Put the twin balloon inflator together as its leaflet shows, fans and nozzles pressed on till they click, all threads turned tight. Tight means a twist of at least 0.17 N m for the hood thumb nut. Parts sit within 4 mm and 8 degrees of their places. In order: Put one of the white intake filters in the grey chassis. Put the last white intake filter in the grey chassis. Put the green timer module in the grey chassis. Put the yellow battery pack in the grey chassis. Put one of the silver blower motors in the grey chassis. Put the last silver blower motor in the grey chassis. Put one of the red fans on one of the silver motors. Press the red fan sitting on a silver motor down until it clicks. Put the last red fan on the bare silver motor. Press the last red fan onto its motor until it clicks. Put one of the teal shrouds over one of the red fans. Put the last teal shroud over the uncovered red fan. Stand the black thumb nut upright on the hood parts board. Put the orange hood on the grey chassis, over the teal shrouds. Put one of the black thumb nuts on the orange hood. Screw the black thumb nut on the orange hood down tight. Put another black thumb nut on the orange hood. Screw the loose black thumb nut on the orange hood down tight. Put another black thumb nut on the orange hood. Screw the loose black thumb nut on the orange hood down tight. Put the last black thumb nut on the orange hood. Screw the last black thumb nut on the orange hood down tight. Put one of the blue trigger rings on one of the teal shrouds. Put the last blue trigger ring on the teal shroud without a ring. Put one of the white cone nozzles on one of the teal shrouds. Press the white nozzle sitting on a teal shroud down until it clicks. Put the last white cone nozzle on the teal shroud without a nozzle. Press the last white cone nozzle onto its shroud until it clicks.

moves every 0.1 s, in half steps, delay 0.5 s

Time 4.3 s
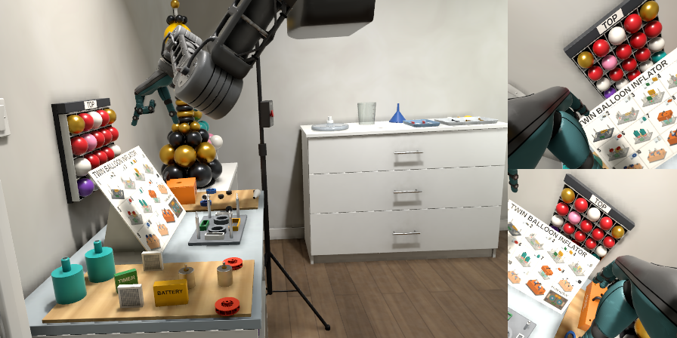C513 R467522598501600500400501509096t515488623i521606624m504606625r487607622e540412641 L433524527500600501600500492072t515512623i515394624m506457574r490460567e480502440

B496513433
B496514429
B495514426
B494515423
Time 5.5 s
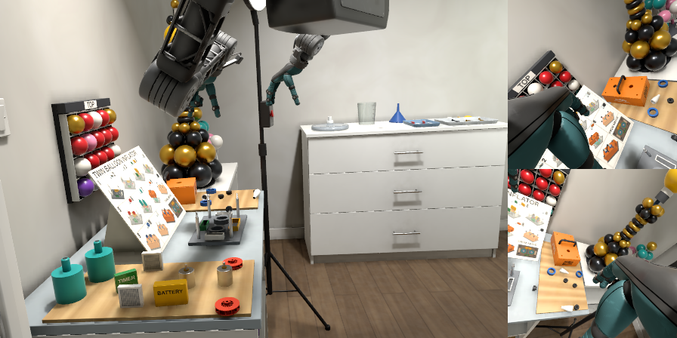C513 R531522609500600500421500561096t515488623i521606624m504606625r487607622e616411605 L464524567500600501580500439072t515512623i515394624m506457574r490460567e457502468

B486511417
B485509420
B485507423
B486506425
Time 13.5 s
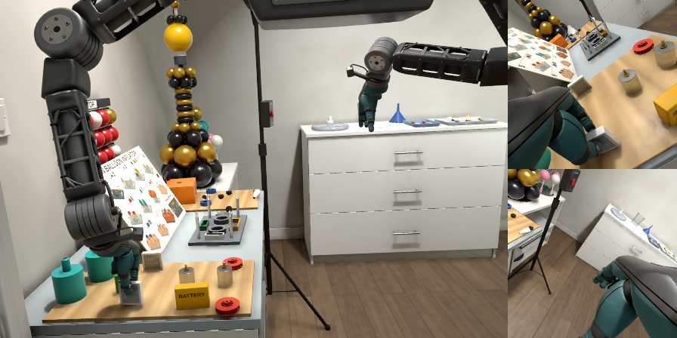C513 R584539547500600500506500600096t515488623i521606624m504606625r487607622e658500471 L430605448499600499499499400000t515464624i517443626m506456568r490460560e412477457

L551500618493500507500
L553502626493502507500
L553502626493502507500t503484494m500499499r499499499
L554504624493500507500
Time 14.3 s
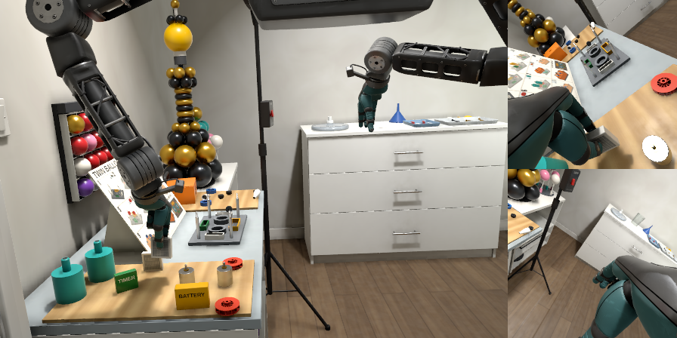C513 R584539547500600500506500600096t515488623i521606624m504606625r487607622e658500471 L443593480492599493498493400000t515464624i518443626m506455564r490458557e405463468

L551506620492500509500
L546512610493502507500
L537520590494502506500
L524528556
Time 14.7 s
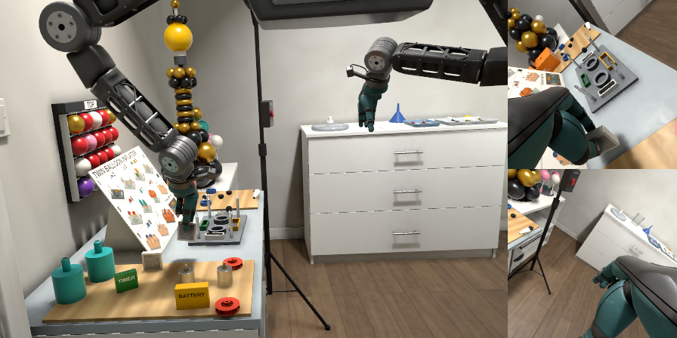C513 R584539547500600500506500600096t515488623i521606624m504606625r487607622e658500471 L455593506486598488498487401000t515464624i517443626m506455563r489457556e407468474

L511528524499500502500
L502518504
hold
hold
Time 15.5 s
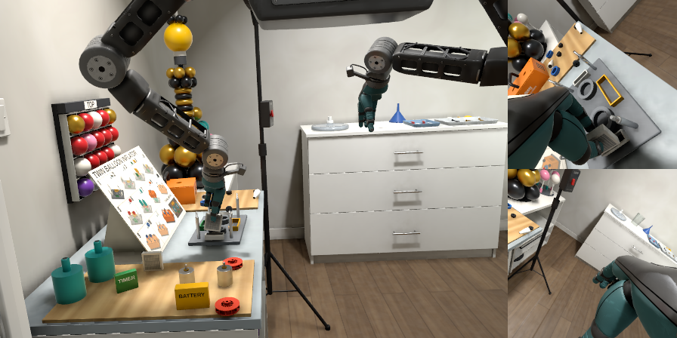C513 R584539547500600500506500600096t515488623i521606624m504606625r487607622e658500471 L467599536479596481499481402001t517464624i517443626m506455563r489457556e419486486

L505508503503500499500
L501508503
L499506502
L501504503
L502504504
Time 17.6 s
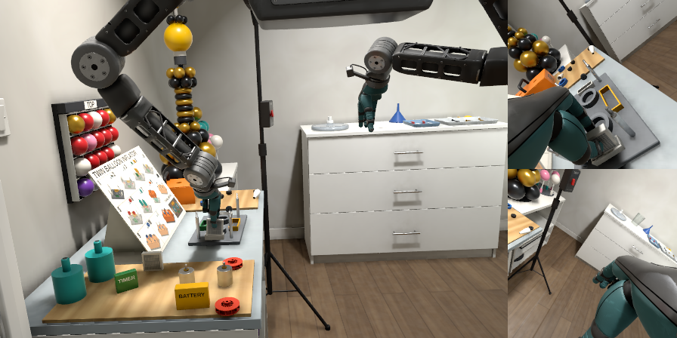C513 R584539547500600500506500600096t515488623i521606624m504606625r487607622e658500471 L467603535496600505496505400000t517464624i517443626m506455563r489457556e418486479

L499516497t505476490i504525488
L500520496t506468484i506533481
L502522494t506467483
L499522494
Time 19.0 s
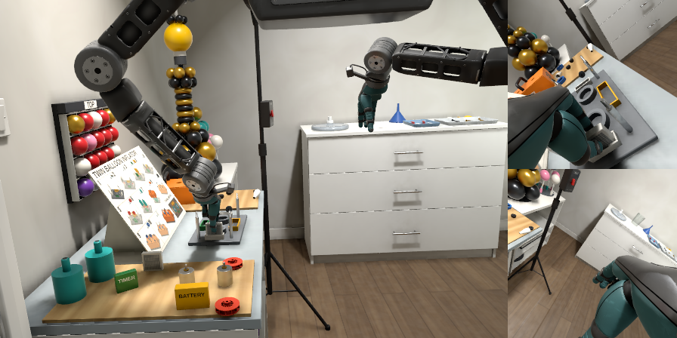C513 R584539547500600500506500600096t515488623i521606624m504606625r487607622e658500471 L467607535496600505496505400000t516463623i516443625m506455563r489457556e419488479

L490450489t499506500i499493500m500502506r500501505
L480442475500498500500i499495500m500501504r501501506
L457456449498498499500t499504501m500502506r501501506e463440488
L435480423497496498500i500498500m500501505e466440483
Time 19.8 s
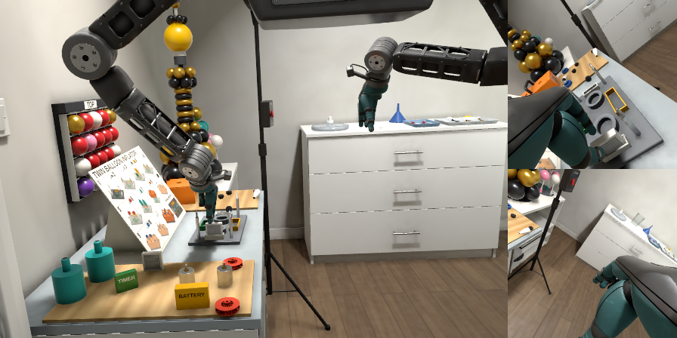C513 R584539547500600500506500600096t515488623i521606624m504606625r487607622e658500471 L465596532496600506496505400012t515472624i515434625m506456568r490459561e413480477

L418508405497496498500
L431514415497496498500
L453518444498496499500
L475520472
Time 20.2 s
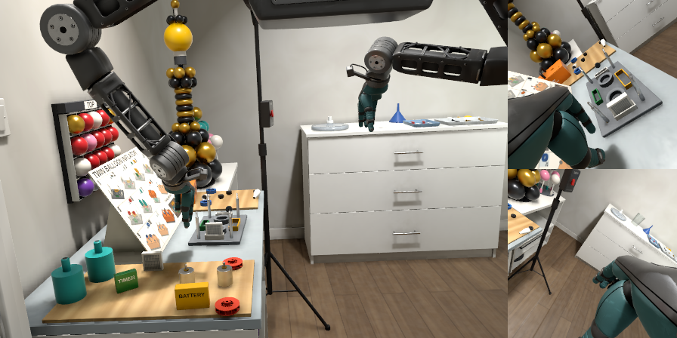C513 R584539547500600500506500600096t515488623i521606624m504606625r487607622e658500471 L449594514498600503500503400014t515474625i515432625m506457573r490460565e407468473

L492514490
L498506496
hold
hold
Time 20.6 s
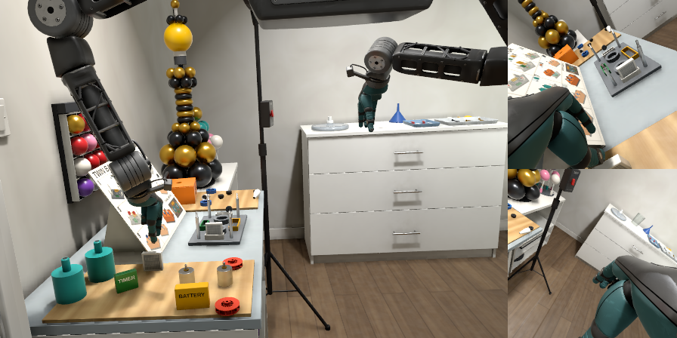C513 R584539547500600500506500600096t515488623i521606624m504606625r487607622e658500471 L432596494499600501502501400015t515474625i515432625m506456574r490460566e405462470

L505510503498504499500
L508520505498508499500
L511530505498508499500
L512534503498506499500t500494500i500504500
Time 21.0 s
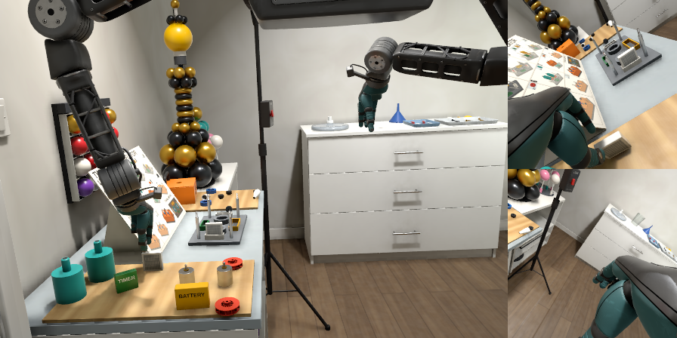C513 R584539547500600500506500600096t515488623i521606624m504606625r487607622e658500471 L429598490499600501503501400015t515474625i515432625m506456574r490460566e405464469

L512530500
L509522501t500494500i500505500
Lt500495500i500505500
L500504500t500495500i500505500
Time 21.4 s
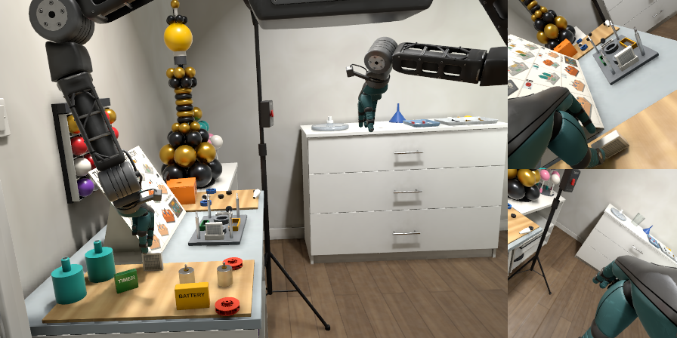C513 R584539547500600500506500600096t515488623i521606624m504606625r487607622e658500471 L430601490500600500501500400015t515474625i515432625m506456574r490460566e406466469

Lt500495500i500505500
Lt500494500i501505500
Lt500496499i500503499
Lt501490496i502509496m500500498r500500498
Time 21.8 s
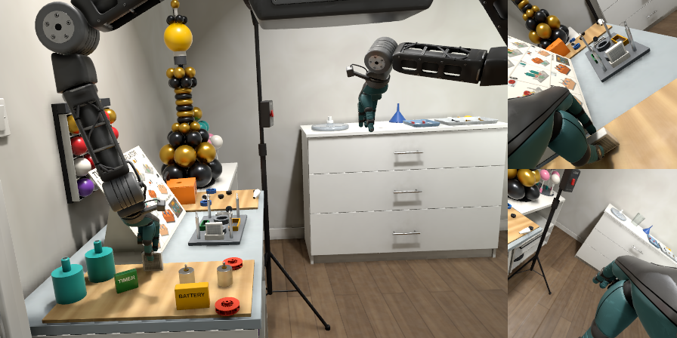C513 R584539547500600500506500600096t515488623i521606624m504606625r487607622e658500471 L432607490500600499498499400007t515468625i515436625m506456574r490460566e408472468

Lt502484493i503515494m500500497r500500497
Lt502483493i503517494
Lm500500497r500500497
Lm500500497r500500497
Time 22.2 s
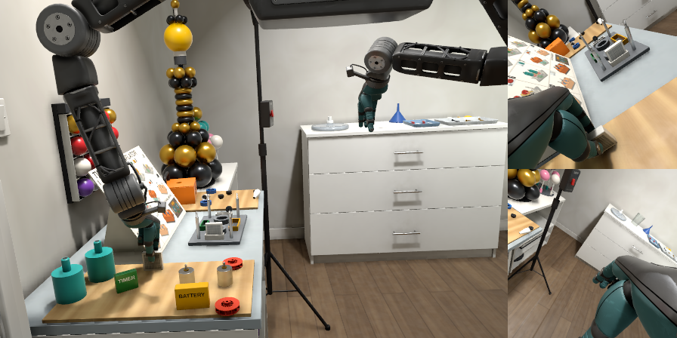C513 R584539547500600500506500600096t515488623i521606624m504606625r487607622e658500471 L432607490500600499498499400001t515464625i515440626m506456574r490460566e409472467

L501498503m500500497r500500497
L505486508m500500497r500500497
L511472516
L526456541499500502500m500500497r500499497
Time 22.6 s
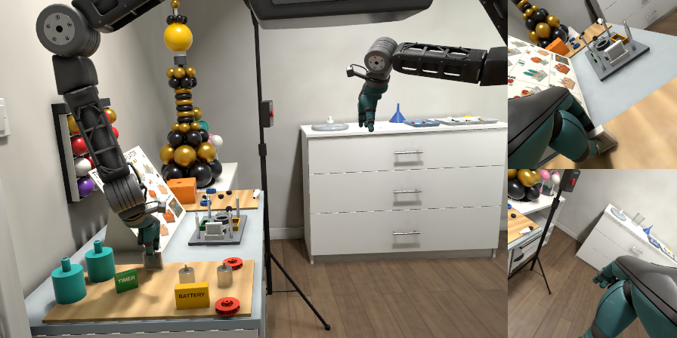C513 R584539547500600500506500600096t515488623i521606624m504606625r487607622e658500471 L432607490500600499498499400000t515462624i517441625m506456572r490460564e409472467

L545444567498500503500
L558440587498500503500m500500497
L564442593495500504500m500500497r500499499
L566442594495500504500
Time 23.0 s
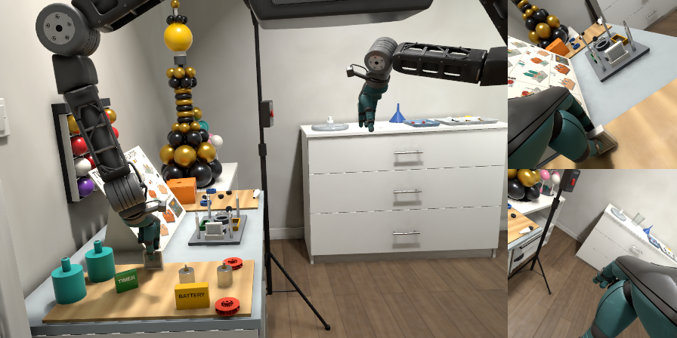C513 R584539547500600500506500600096t515488623i521606624m504606625r487607622e658500471 L432606491500600499498499400000t515462624i516441625m507456568r490460560e408471468

L566444597497500505500
L564450597497498505500m500499499r499499499
L563460602494496506500e512526534
L558484606493492507500e524552541
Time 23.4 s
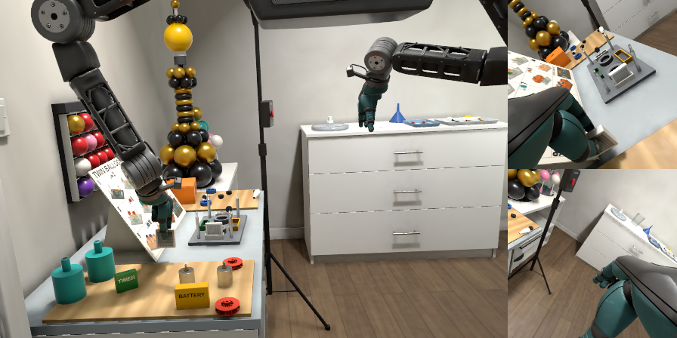C513 R584539547500600500506500600096t515488623i521606624m504606625r487607622e658500471 L441595504498600498498498400000t515462624i516441625m507456565r490459557e405464472

L555506611494490510500e538574548
L547524613492492512500
L539532617492498509500
L528540620493502507500
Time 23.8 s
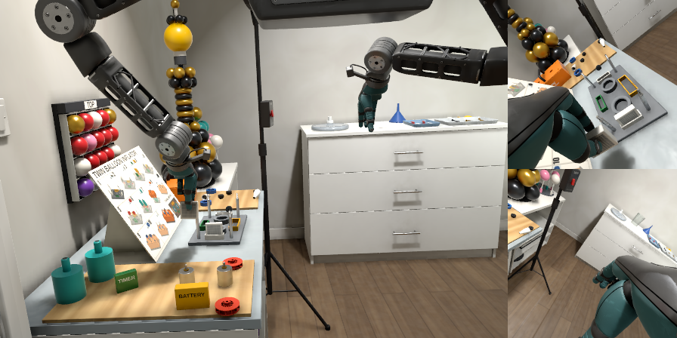C513 R584539547500600500506500600096t515488623i521606624m504606625r487607622e658500471 L454583524495600495499495400000t515462624i516441625m507455563r490458556e405463477

L519544619493506507500
L517546615494510506500
L516544605495510504500e572534570
L510538573496506502500
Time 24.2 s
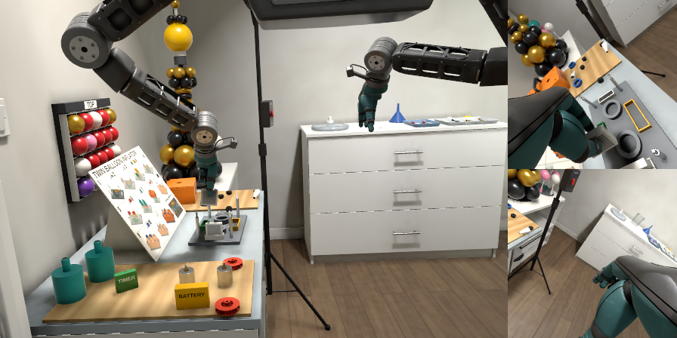C513 R584539547500600500506500600096t515488623i521606624m504606625r487607622e658500471 L466583547489599489505490401000t515462624i516441625m507455562r489457556e413476487

L504528543499504502500
L500516514
L500504504t503485494
L499500502
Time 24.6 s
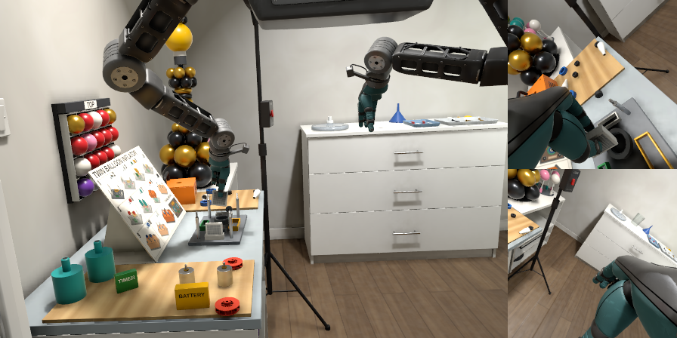C513 R584539547500600500506500600096t515488623i521606624m504606625r487607622e658500471 L471592573483597484502484401000t515462624i516441625m507455562r489457556e427489500

hold
hold
hold
L500502500
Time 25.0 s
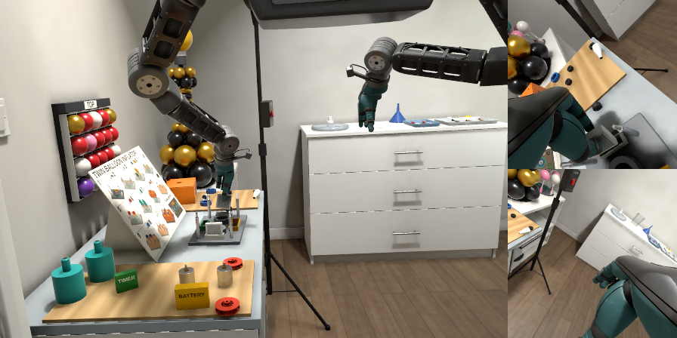C513 R584539547500600500506500600096t515488623i521606624m504606625r487607622e658500471 L473598583482597482499482402000t515462624i516441625m507455562r489457556e436493508

L501508498
L501510498500502500500
L500510500
L499508502
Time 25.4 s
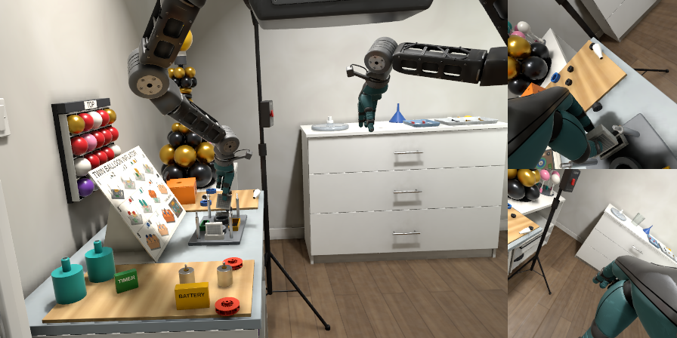C513 R584539547500600500506500600096t515488623i521606624m504606625r487607622e658500471 L472598584482597483499482402000t516463624i516441625m507455562r489457556e436493508

L499508502
L501506503
L501504503
L502504504
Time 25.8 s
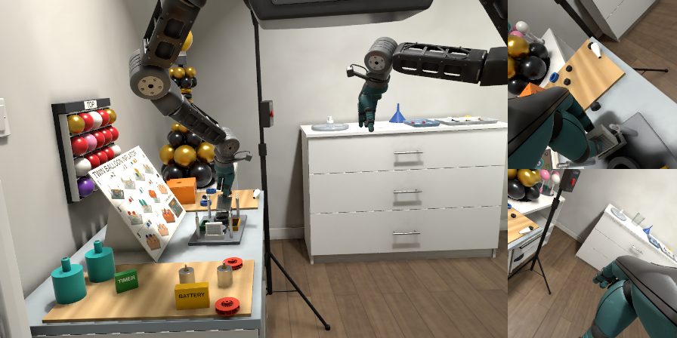C513 R584539547500600500506500600096t515488623i521606624m504606625r487607622e658500471 L473600583482597483498482402000t516463624i516441625m507455562r489457556e437494508

L502504501506502499500
L502502497515502498500
L501502491521502497500
L500502488524504492500
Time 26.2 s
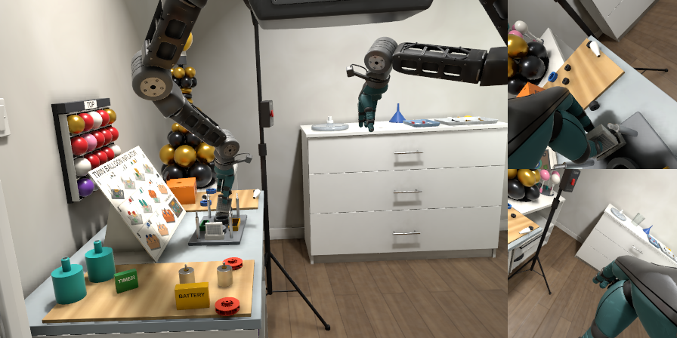C513 R584539547500600500506500600096t515488623i521606624m504606625r487607622e658500471 L472601584481597483498482402000t516463624i516441625m507455562r489457556e438494509

L498502489523504486500
L495504490518502483500
L494506494509500482500
L494506498502500482500
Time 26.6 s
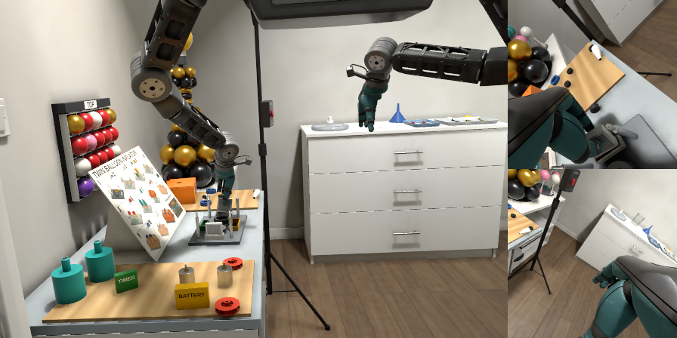C513 R584539547500600500506500600096t515488623i521606624m504606625r487607622e658500471 L473602584482598490497489401000t515463624i516441625m507455562r489457556e438495507

L494506501500500488500
L496506500
L498508499
L497510498
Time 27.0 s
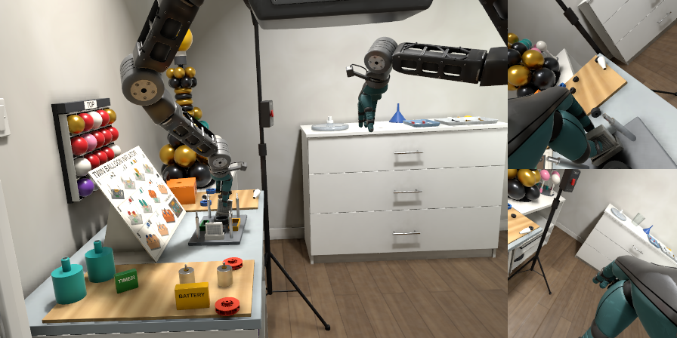C513 R584539547500600500506500600096t515488623i521606624m504606625r487607622e658500471 L473602582492600505495504400000t515463624i516441625m507455562r489457556e435497499

hold
L499508497
hold
hold
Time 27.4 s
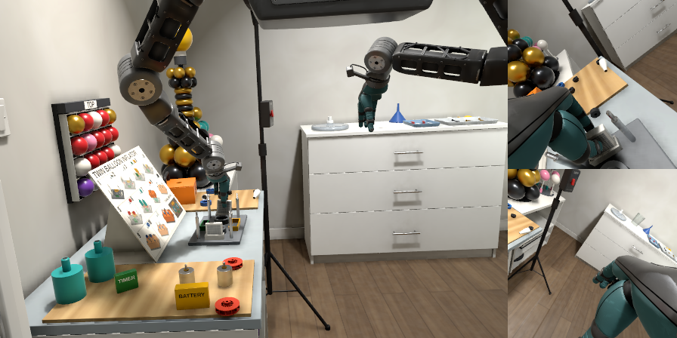C513 R584539547500600500506500600096t515488623i521606624m504606625r487607622e658500471 L472603582499600505495505400000t516463624i516441625m507455562r489457556e433497498

L500510496
L500514493t504477491i505525488m500500501r500500501
L500518493t505468484i507533481
L501520491t505467484i507534481
L501520491i507533481r500500499
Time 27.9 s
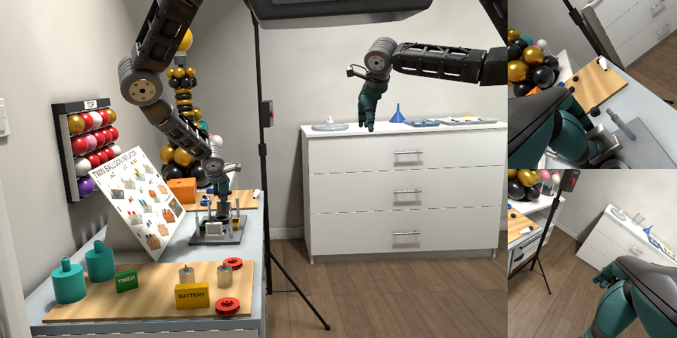C513 R584539547500600500506500600096t515488623i521606624m504606625r487607622e658500471 L471604582499600505495505400000t516462624i516441625m507455562r489457556e434497498

L502520489
hold
Lt504466482i507532482m500500499
hold
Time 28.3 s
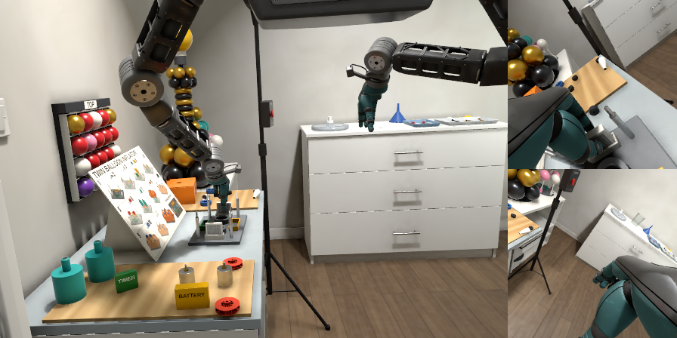C513 R584539547500600500506500600096t515488623i521606624m504606625r487607622e658500471 L471605582499600505495505400000t516462624i516442625m507455563r489457556e435498497

hold
L502506494t502482493i503517493
L499496497500500500500t500501500i500501500m500500501
L500496500t500503500i500499500
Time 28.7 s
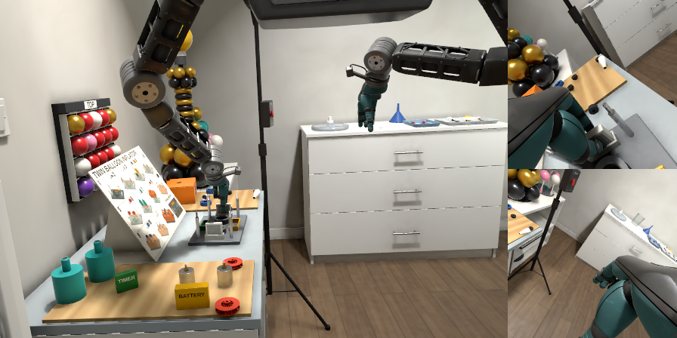C513 R584539547500600500506500600096t515488623i521606624m504606625r487607622e658500471 L471606582499600506495506400000t516462624i516442625m507455563r489457555e435498497

L500494500t500504500i500497500e494492506
L500482500t500507500i500496499m500500502r500501503
L499464502t500504501i500498500r500502505
L497440501t500508500i499494500m500503504r500501505
L498420499t500506500m500501504r501501506
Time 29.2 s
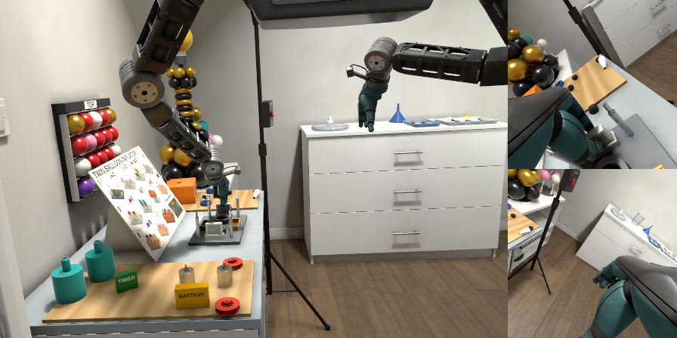C513 R584539547500600500506500600096t515488623i521606624m504606625r487607622e658500471 L471606582499600506495506400001t515463624i516440625m507455563r489457555e435498497

L494416491500498500500i500496500m499501507r501501505
L490428475498496499500r500501504
L475458442498492499500m500500505e452456467
L460486410498488499500m500500502r500500501e455460452
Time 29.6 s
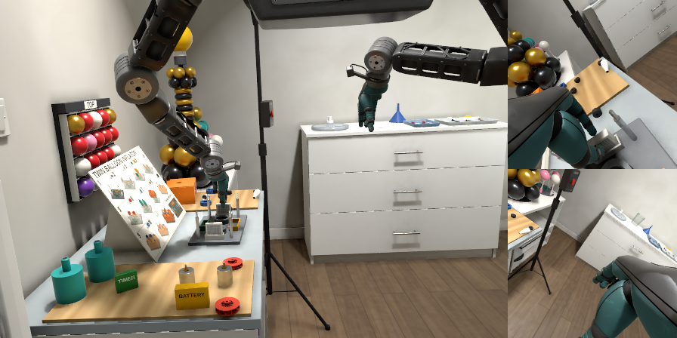C513 R584539547500600500506500600096t515488623i521606624m504606625r487607622e658500471 L471600582499600506495506400009t515469624i516436625m507455565r489459559e432496497

L451506388498484499500m500500502e459462441
L448514381498482499500r500500501
L446516380498482499500
L447514378498484499500
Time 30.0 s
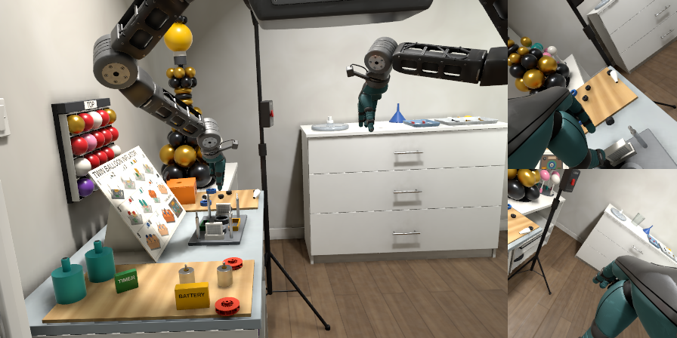C513 R584539547500600500506500600096t515488623i521606624m504606625r487607622e658500471 L469584578499600506497506400015t515475624i516431625m506457572r490460565e421486494

L447514378498484499500
L446514380498482499500
L446516380498482499500e483464478
L447516378498484499500
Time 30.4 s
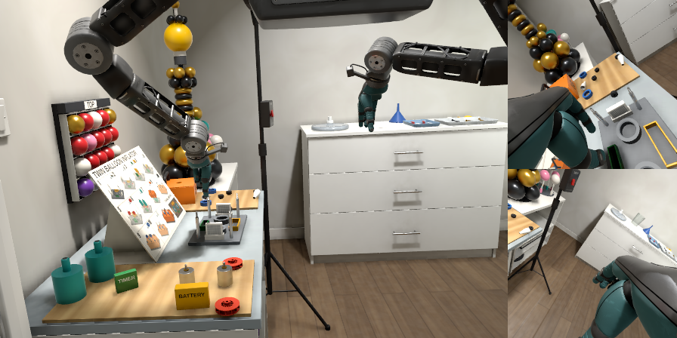C513 R584539547500600500506500600096t515488623i521606624m504606625r487607622e658500471 L459585554499600505509505401016t515475624i516431625m506457574r490460566e413478483

L447514378497484501500
L445514377497482501500
L446514380498482499500
L447514378498482499500
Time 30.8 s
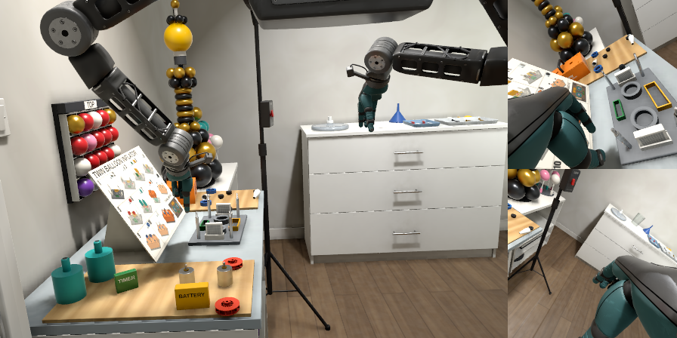C513 R584539547500600500506500600096t515488623i521606624m504606625r487607622e658500471 L447588528500600503522503402016t515475624i516431625m506457574r490460566e407469473

L447514378497482501500
L446516380497482501500
L451520388498484499500
L457522399498486499500
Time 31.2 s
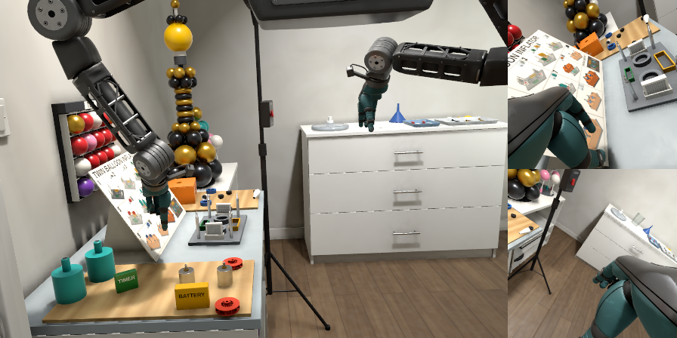C513 R584539547500600500506500600096t515488623i521606624m504606625r487607622e658500471 L436591502499600502534502406016t515475624i516431625m506457574r490460566e405463469

L470524431497490501500
L484524466
L495516490500498500500
hold
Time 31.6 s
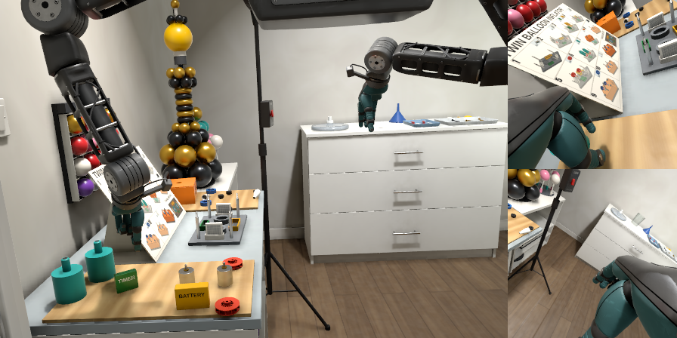C513 R584539547500600500506500600096t515488623i521606624m504606625r487607622e658500471 L424594477500600501546501411016t515475624i516431625m506457574r490460566e405462464

hold
hold
L504508505
L506516509500498500500
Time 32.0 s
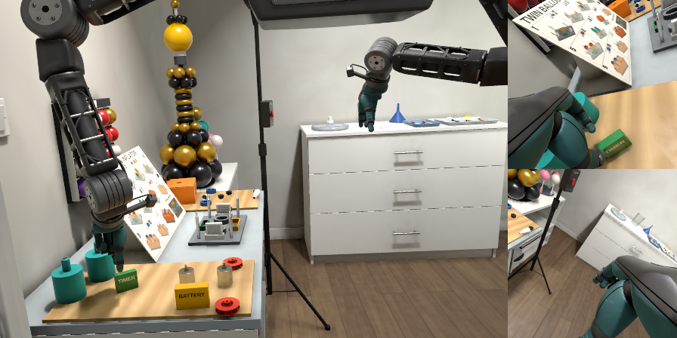C513 R584539547500600500506500600096t515488623i521606624m504606625r487607622e658500471 L419599464500600500551500414016t515475624i516431625m506457574r490460566e407466458

L510526511
L511532512499498502500t500496500i500504500
L511530509
L510520506
L503510502t500497500i500504500
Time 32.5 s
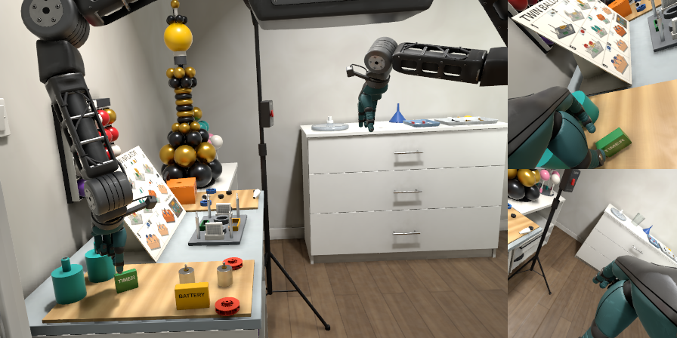C513 R584539547500600500506500600096t515488623i521606624m504606625r487607622e658500471 L419600464500600500551500414016t515475624i516431625m506457574r490460566e408468458

Lt500497500i500504500
Lt500497500i500504500
Lt500497500i500504500
L500500500t500497500i500504500
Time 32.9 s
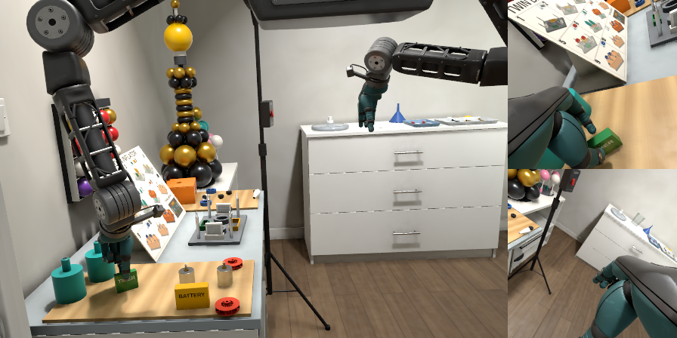C513 R584539547500600500506500600096t515488623i521606624m504606625r487607622e658500471 L421606466500600499552500415012t515472624i516434625m506457574r490460566e410473456

Lt499497500i500504500
Lt499500500i500501500
Lt500494498i501507497m500500499r500500499
Lt501487496i502513495m500500497r500500497
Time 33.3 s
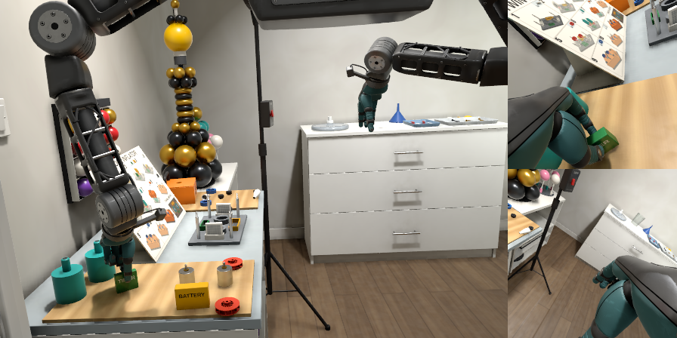C513 R584539547500600500506500600096t515488623i521606624m504606625r487607622e658500471 L422608467500600499552500415006t515469624i516438625m506457574r490460566e411474456

Lt502483494i503515494
L500498500m500500497r500500497
L500484500i502515495m500500497r500500497e492490512
L501468503501498498500t502485495i502515494m500500497
